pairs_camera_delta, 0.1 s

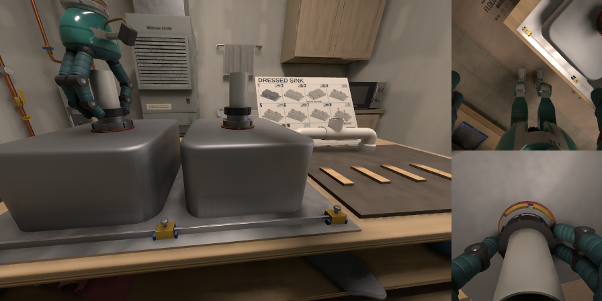R -228 -84 302, -1 94 34, -17 33 -93, 54, tips 0 -36 145, 12 35 146, -12 35 146. L -309 -182 48, 0 94 34, 70 -25 67, 126, tips 0 75 145, 12 -74 147, -12 -74 147. Base. Head -46 20. Camera 195, 0 -94 -34

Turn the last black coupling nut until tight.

R: position x=+0 y=+0 z=+0 grip=+11 thumb thumb_x=+0 thumb_y=-5 thumb_z=+0 index index_x=+0 index_y=+6 index_z=+0 middle middle_x=+0 middle_y=+5 middle_z=+0 | L: position x=+0 y=+0 z=+0 | base forward=+0 left=+0 turn_left=+0.0
